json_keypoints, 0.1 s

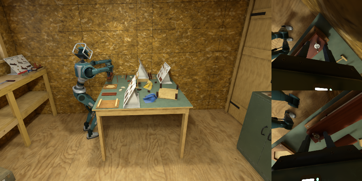R 439 116 94, 1 -1 -100, 76 65 0, 46. L 560 334 94, 0 0 -100, 100 0 0, 46. Base. Camera -397 -2262 839, 46 80 -38, 86 -50 -2
{"right": {"points": [438.5, 116.4, 213.8, 414.4, 94.3, 93.7, 464.2, 137.2, 93.8]}, "left": {"points": [560.4, 334.4, 214.2, 592.8, 334.2, 94.1, 527.1, 334.1, 94.3]}, "base": [0.0, 0.0, 0.000]}

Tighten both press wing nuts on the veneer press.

{"right": {"points": [438.5, 116.1, 214.0, 414.4, 94.1, 93.9, 464.2, 137.0, 94.0]}, "left": {"points": [560.3, 334.3, 214.3, 592.6, 334.0, 94.2, 527.0, 334.0, 94.4]}, "base": [0.0, 0.1, 0.000]}
